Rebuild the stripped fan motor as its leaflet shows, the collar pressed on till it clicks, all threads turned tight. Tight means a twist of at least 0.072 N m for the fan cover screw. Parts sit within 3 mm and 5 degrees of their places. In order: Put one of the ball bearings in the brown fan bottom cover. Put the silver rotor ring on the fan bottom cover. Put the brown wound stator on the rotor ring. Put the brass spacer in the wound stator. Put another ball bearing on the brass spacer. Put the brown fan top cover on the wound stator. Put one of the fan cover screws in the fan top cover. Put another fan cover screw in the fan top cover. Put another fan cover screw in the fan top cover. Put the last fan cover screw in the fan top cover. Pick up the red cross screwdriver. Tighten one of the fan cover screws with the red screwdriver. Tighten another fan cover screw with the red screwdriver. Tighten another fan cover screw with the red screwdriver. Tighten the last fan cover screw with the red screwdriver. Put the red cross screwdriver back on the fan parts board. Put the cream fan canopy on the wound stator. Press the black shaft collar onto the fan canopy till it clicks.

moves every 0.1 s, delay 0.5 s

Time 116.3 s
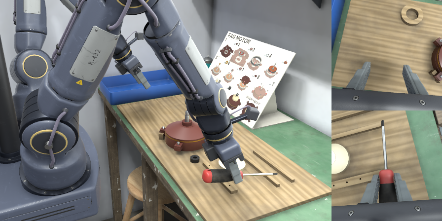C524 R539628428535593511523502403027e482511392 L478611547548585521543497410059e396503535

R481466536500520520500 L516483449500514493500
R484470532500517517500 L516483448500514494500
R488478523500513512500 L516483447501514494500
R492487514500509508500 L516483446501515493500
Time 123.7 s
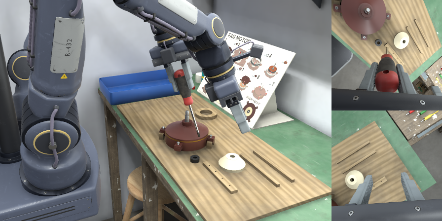C524 R541593428543590497491501400052e462503387 L509588474527596490592471475033e433509527

L496503506502482507500
L498501503501491503500
hold
hold
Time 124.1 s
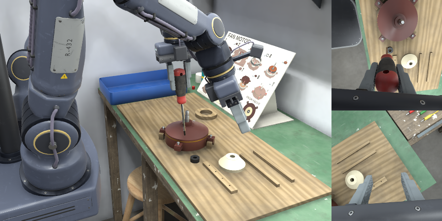C524 R542593428543590496491501400052e462503387 L507589479508600497595493529033e438510522

hold
hold
hold
R498499500
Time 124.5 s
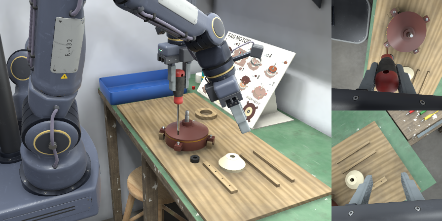C524 R541593428543590496491501400052e462503387 L506590481500600500586500550033e441511520

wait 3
L499507501
L499515502
L499516502
L499512501
L499508500
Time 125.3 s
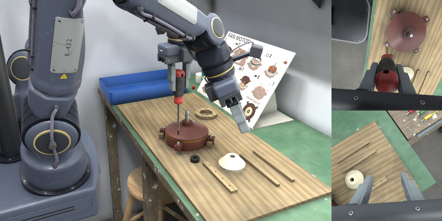C524 R541593428543590497491501400052e462503387 L506590481500600500587500550033e441511520

L498507500500505500500
L499504500500525500500
L499504500500547500500
L499504501499557500500e508512517
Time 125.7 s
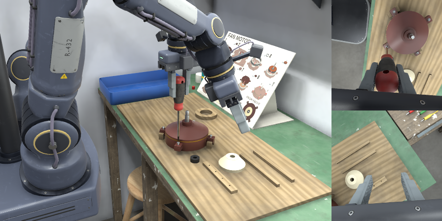C524 R541593428543590497491501400052e462503387 L506596481500600500587500550033e442513520

L499503501499560500500e508513518
L499503501500560500500
L498503500500561499500
L498503501500559499500
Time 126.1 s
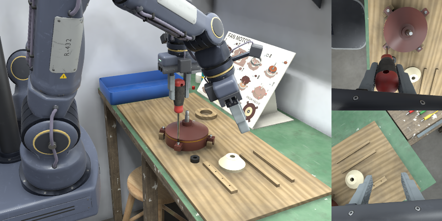C524 R541593428543590497491501400052e462503387 L506597481500600501596500527033e443514521

L499503501500560500500
L500503501500560500500
L500503501500560500500
L499503501500559499500
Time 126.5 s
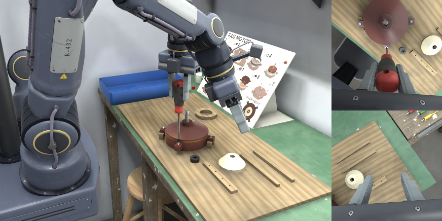C524 R541593428543590497491501400052e462503387 L506598481499600500581501442033e446518527

L499503501500559499500
L500503501500560499500
L500503501500560500500
L500503500500560499500
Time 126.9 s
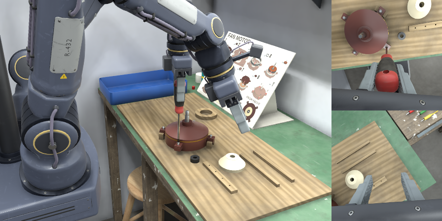C524 R541593428543590497491501400052e462503387 L506598481499600500505500400033e449523532

L499503500500559499500
L500503500499560499500e508519511
L500503501499560500500
L500503500499561500500
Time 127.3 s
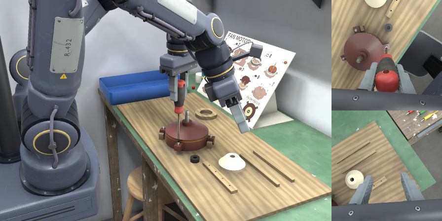C524 R541593428543590497491501400052e462503387 L506598481500600500425500434033e452529536

L499503500499560499500
L499503500499561499500
L499503500499557500500
L500503500500536500500
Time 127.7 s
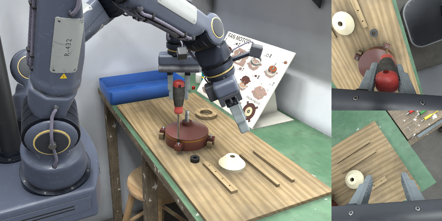C524 R541593428543590497491501400052e462503387 L506598481500600500401500516033e455535540

hold
L499503500
hold
L499502500
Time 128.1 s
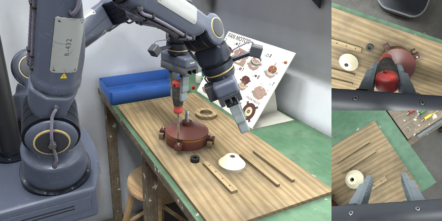C524 R541593428543590497491501400052e462503387 L506598481500600500451500587033e457541543

L499499500
L499495500499496500500
L499495500499476499500e498496499
L499496500500453499500e496491498
L498498500500442500500
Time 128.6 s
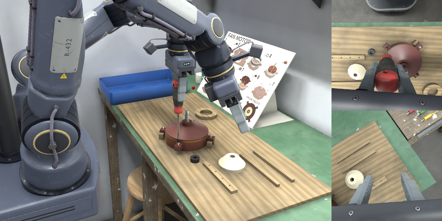C524 R541593428543590496491501400052e462503387 L506598481500600500469500595033e459543543

L498499500500441500500
L499500500500441500500
L499499500499440500500
L499498500499440499500
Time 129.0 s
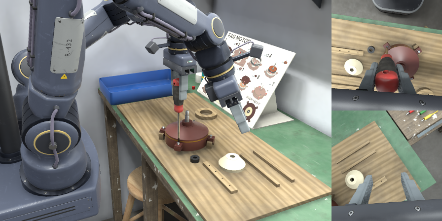C524 R541593428543590496491500400052e462503387 L506597481500600500447501585033e458542543

L499499501500440499500
L499499500500440500500
L499499500500442500500
L499499500500442500500
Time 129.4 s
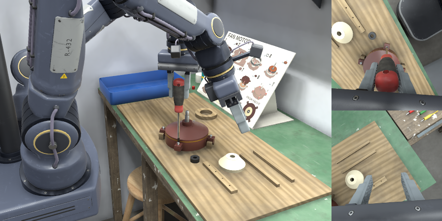C524 R541593428543590496491501400052e462503387 L506597481500600500401500512033e455536541

L499499500500440500500
L498499501500440500500e494490492
L499499500500440499500
L499499501500441499500
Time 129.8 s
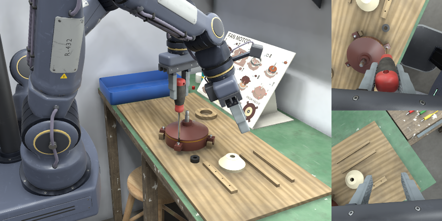C524 R541593428543590496491500400052e462503387 L506597481500600500429500430033e452529537

L498499500500440500500
L498499500500441500500
L499499500500441500500
L499499500500440500500
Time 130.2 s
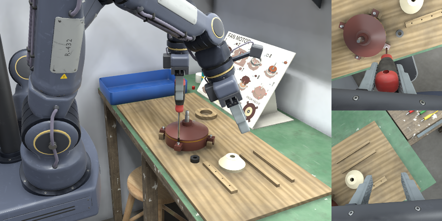C524 R541593428543590496491500400052e462503387 L506597481500600500509500400033e449524533

L499499500500441500500
L499499500500440500500
L499499500500444499500
L499502500500465499500
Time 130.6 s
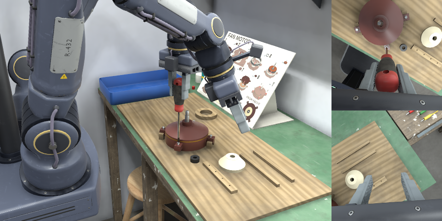C524 R541593428543590496491501400052e462503387 L506597481500600500584500446033e446519528

L498506500500491500500
L498505501500523501500
L499503501500547500500
L499503501500559500500
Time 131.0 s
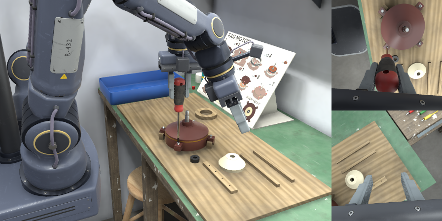C524 R541593428543590496491501400052e462503387 L506597481500600500595500530033e444515522

L499502501500560500500
L499502501500560500500
L499502501500559500500
L499502501500560500500
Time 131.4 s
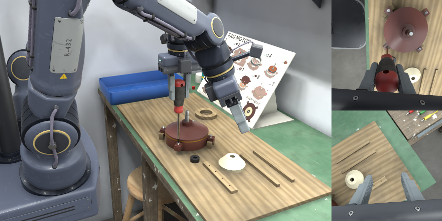C524 R541593428543590497491501400052e462503387 L506598481500600500597500526033e444514521

L499502501500561500500
L499502501500560500500
L499502501500560499500
L499502501500561499500
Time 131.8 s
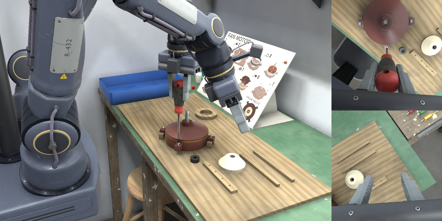C524 R541593428543590497491501400052e462503387 L506598481500600500582501442033e446518527

L499502501500561500500
L500502501500561500500
L500502501500561500500e509518513
L499502501499561499500
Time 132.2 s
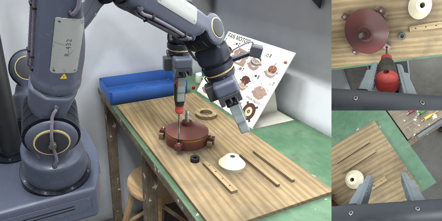C524 R541593428543590497491501400052e462503387 L506598481499600501506501400033e449523532

L499502501499560499500
L500502500500561500500
L500502500500559500500
L500502500499561500500
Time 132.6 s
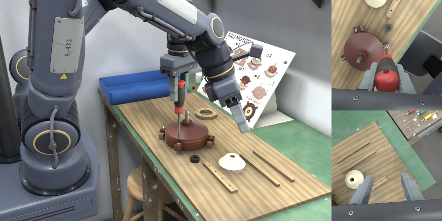C524 R541593428543590497491501400052e462503387 L506598481500600501426500433033e452528536

L499502501499560500500
L499502500499561500500
L499502500500556500500e507519506
L499502500500537500500
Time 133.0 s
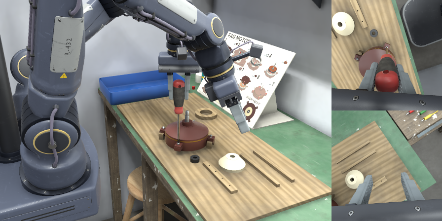C524 R541593428543590497491501400052e462502387 L506598481500600501401500516033e455535540

hold
hold
hold
L499499500
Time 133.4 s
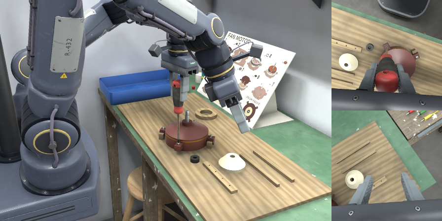C524 R541593428543590496491501400052e462502387 L506598481500600500450500587033e458541542

L499495500499497500500
L499495500499476500500
L499497500499453499500
L499499500500442499500
L498498500500442500500
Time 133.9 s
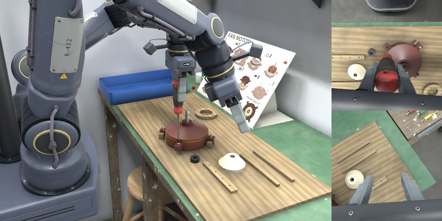C524 R541593428543590496491501400052e462503387 L506598481500600500469500595033e459544543

L499499501500440500500
L499499501500440500500
L499499500500440499500
L499499500500440499500e494488494
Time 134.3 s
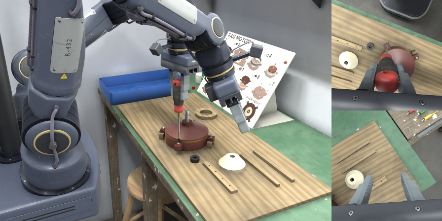C524 R541593428543590496491501400052e462503387 L506597481500600500429500571033e457541543

L498499500499441500500
L499499501499441500500
L499499500500441499500
L499498500500441500500
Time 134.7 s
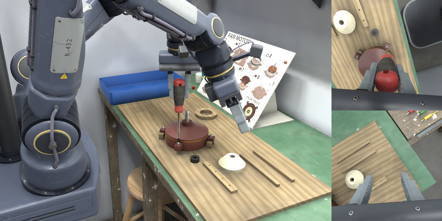C524 R541593428543590496491501400052e462503387 L506597481500600500401500490033e454534540

L498499500500440500500
L499499500500441500500
L499499500500442500500
L499499500500440500500
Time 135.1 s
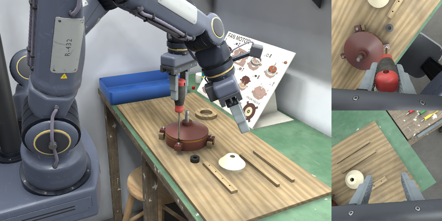C524 R541593428543590496491500400052e462503387 L506597481500600500446500416033e451528537

L499499500500441500500
L499499500500440500500
L498499500500440500500
L498499501500440500500
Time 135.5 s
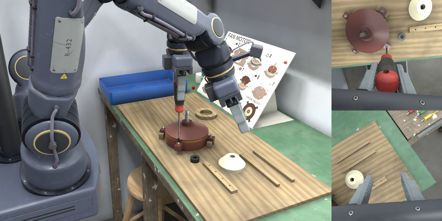C524 R541593428543590496491500400052e462503387 L506597481500600500532500405033e448522532

L499499501500441500500
L499499500500446500500
L499502500500466500500
L498506500500491500500
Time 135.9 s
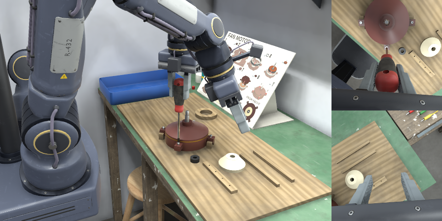C524 R541593428543590496491500400052e462503387 L506597481500600500594500466033e446517526

L498505500500523500500
L499503500500547500500
L499502501500557500500
L499502501500561500500
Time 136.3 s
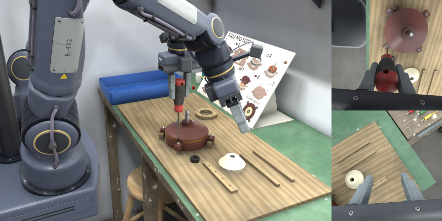C524 R541593428543590496491501400052e462503387 L506597481500600500589500545033e443514521

L499502501500560500500
L499502501500560500500
L499502501500561500500
L499502501500561500500
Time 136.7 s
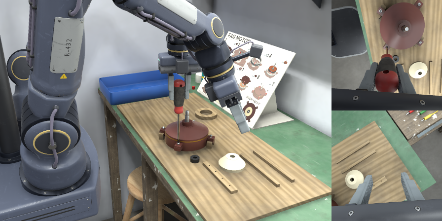C524 R541593428543590497491501400052e462503387 L506598481500600500600500505033e444515522

L499503501500561500500
L499503501500560499500e508516515
L499502501500561499500
L500502501500560500500
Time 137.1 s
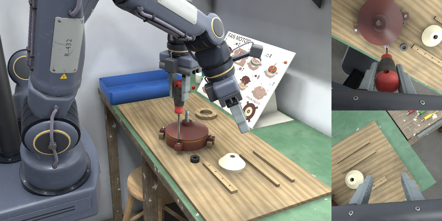C524 R541593428543590497491501400052e462503387 L506598481499600500567501426033e447519528

L500502501500560500500
L500503501499561500500
L499502501499561499500
L499502500499561499500
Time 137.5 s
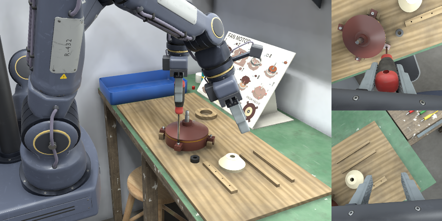C524 R541593428543590497491501400052e462503387 L506598481500600501483501401033e450524533

L500502500500561500500
L500502500500560500500
L499502500499560500500
L499502501499560500500e508519508
